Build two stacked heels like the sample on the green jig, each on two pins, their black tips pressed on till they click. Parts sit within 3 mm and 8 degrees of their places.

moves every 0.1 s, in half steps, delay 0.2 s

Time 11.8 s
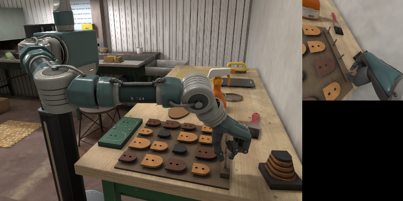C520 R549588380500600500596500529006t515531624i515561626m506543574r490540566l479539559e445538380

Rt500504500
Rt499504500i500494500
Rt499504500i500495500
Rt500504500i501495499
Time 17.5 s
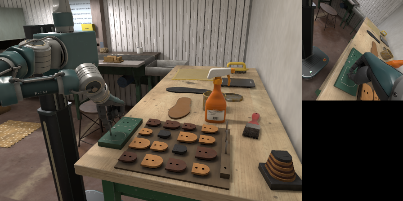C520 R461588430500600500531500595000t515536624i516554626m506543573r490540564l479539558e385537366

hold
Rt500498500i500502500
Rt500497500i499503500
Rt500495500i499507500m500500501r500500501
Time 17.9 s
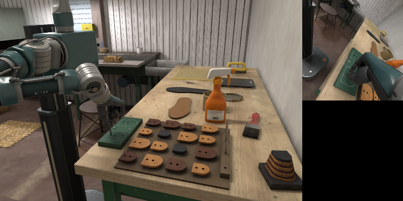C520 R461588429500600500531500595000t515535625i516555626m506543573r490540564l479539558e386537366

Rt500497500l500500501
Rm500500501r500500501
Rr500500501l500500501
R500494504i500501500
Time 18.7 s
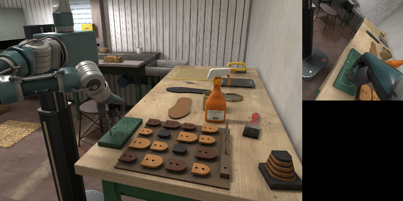C520 R461585430500600500531500595007t515531625i515562626m506544574r490540566l479539559e386536366

R602488467500530500500
R610496464500530500500i500501500
R610498464500530498500
R608498462498530498500
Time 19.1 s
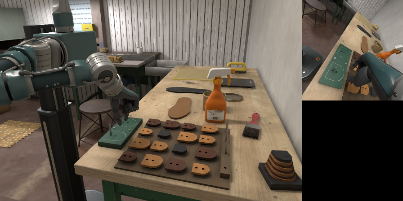C520 R477580424499600501546500589010t515529625i515564626m506544574r490540566l479539559e394535366

R608498462498532498500e565500506
R608500462498532498500
R610500462498532498500
R610500462498530498500
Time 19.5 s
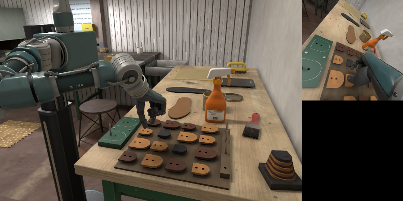C520 R499580416499600501563500577010t515529625i515564626m506544574r490540566l479539559e408537366

R610498464500530498500
R608500464500530498500e578494525
R608500462498532498500
R608500462498532498500
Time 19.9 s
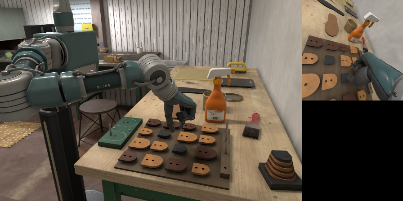C520 R521580408499600501578500562010t515529625i515564626m506544574r490540566l479539559e423537370

R608500462498530498500
R604500465498530498500
R586498472498532498500
R563498480498530498500e546488533
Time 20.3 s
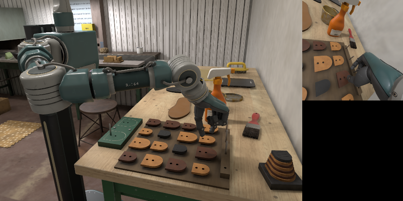C520 R543581400499600501589500545010t515529625i515564626m506544574r490540566l479539559e439536376

R531498490498518498500
hold
hold
hold
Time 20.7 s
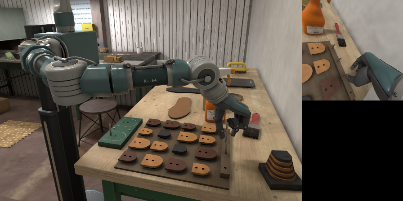C520 R555581397499600500596500530010t515529625i515564626m506544574r490540566l479539559e450534383

hold
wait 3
R498500504500502500500
hold
hold
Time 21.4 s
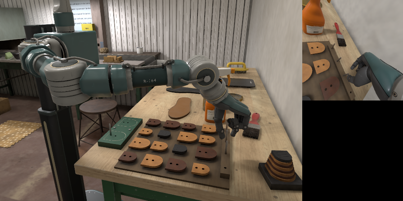C520 R554581397500600500596500530010t515529625i515564626m506544574r490540566l479539559e449534383

hold
R498512500t500503500i500498500
R498528498r500500499
R498536498r499500500
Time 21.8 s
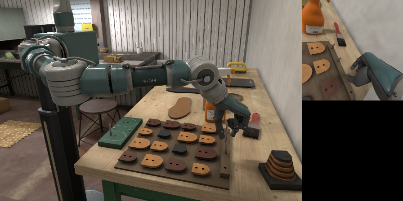C520 R554581397500600500596500529010t515529625i515564626m506544574r490540566l479539559e449534383

R498532502i500499500
R498520502i500499500r500500501
hold
hold
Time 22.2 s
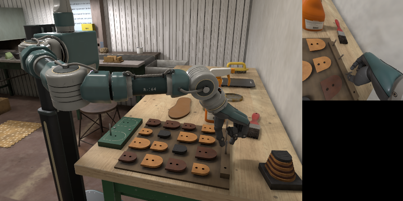C520 R554587396500600500596500529006t515532625i515563626m506544574r490540566l478539559e449538383

Rt500504500i500497500
Rt500506500i500495500
R500498504t500506500i500494500
Rt500506500i501494500
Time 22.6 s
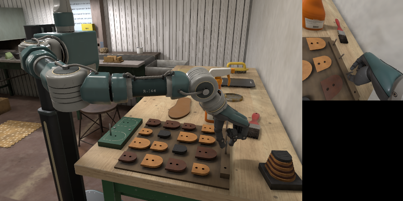C520 R554588396500600500596500529003t515534625i516561626m506544574r490540566l478539559e449538383

Rt500505500i501494500
Rt500502499i500498499
Ri500498499r500500499
Ri500498499m500500499l500500499
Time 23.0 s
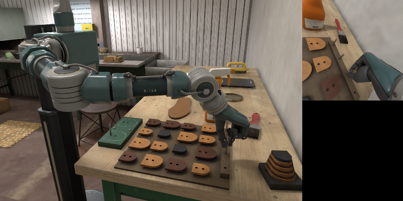C520 R555588396500600500596500529000t515538625i516556627m506544574r490540566l478539559e450538383

Rt501503499i500500499r500500498
Ri500501499
hold
hold
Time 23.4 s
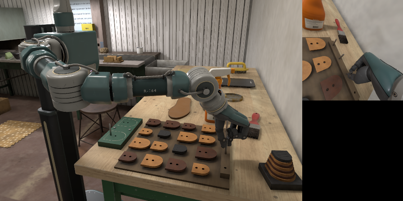C520 R555588396500600500596500529000t515536625i516553626m506544573r490540565l478539558e450538383

R498486502
R498470502500498500500
R498458504500486500500
R492456507500474500500
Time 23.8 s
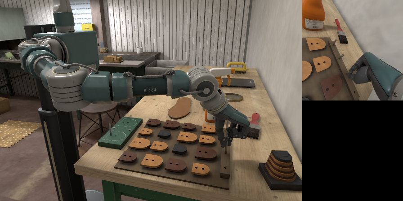C520 R555587396500600500596500529000t515536625i516553626m506544573r490540564l478539558e449538383

R475456512500466500500
R451458519500466500500
R422470529500466500500e449492463
R404480539500466500500
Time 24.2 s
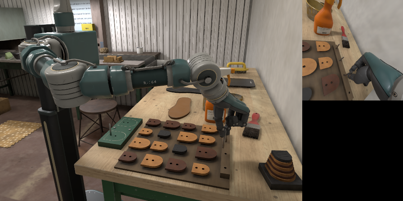C520 R552578397500600500589500545000t515536625i516553626m506544573r490540564l478539558e450536383

R395486541500466500500
R393488544500464502500
R393490544500464502500
R393488546502466502500e432498473
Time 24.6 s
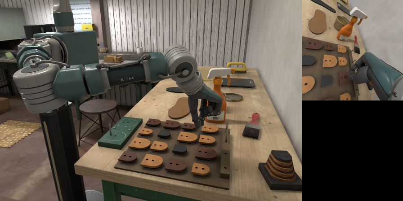C520 R533574404501600500576500565000t515536625i516553626m506544573r490540564l478539558e437535375

R393490544502466502500
R393490544500466502500
R393494544500466502500
R393494544500466502500
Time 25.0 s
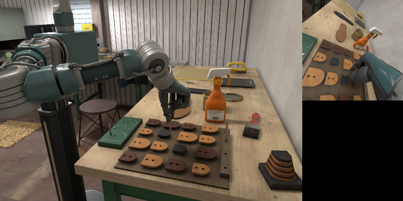C520 R511572412501600500558500581000t515536625i516553626m506544573r490540564l478539558e423535369

R393496544502464502500
R391498544502466502500e435496490
R391498544500478502500
R395502541
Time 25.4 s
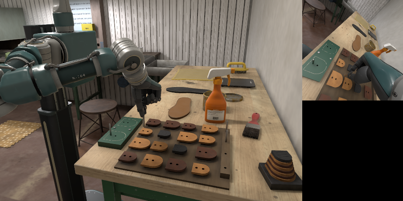C520 R490571420501600500537500593000t515536625i516553626m506544573r490540564l478539558e410536366

R408516538
R426532531
R455542519
R481540509
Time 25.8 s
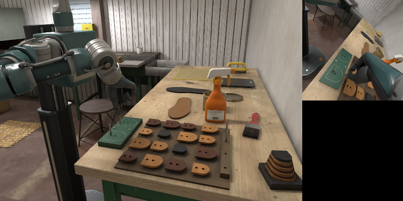C520 R470573427501600499531500595000t515536625i516553626m506544573r490540564l478539558e396535365

R496524504
hold
hold
hold
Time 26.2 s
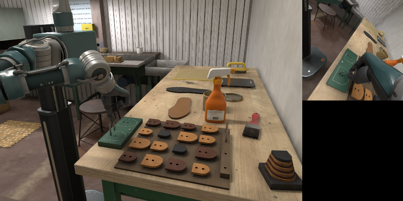C520 R466579428500600500531500595000t515536625i516553626m506544573r490540564l478539558e390536366

R500510504
R500522506
R501526508
R498522506
R498520504
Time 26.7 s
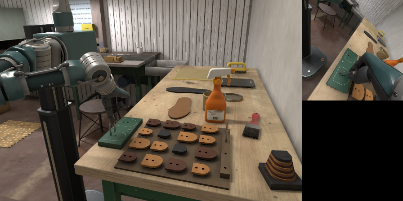C520 R466581428500600500531500595000t515536625i516553626m506544573r490540564l478539558e390537366

R498520500
R498518498
R498518496
hold
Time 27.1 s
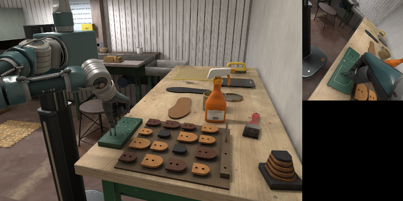C520 R466586429500600500531500595000t515536625i516553626m506544573r490540564l478539558e390538366

hold
R500500502
hold
hold
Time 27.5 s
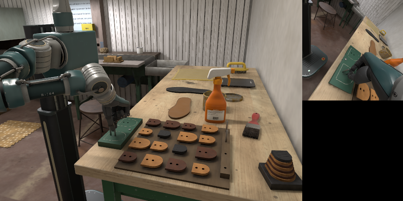C520 R466588428500600500531500595000t515536625i516553626m506544573r490540564l478539558e390539366

hold
hold
R500500504t501503499
Rt500501500
Rt500499500
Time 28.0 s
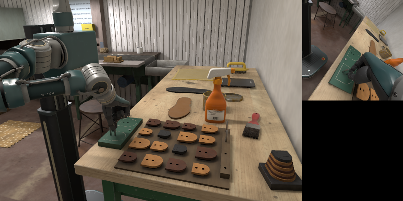C520 R466588428500600500531500595000t515536625i516553626m506544573r490540564l478539558e390539366

Rt500499500i500502501
Rt500499500i499504501
Rt500498500i499505501
Rt500495500i499507500
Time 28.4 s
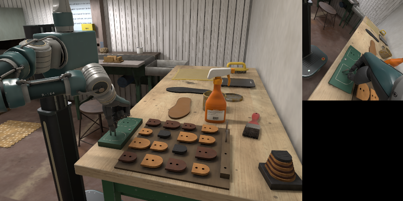C520 R466588428500600500531500595000t515534625i516554626m506544573r490540564l478539558e390539366

Rt500495499i499508499m500500501r500500501l500500501
Rt500499499i499506499
Ri500503499r500500501l501500501
R498496504t500502500r500500501
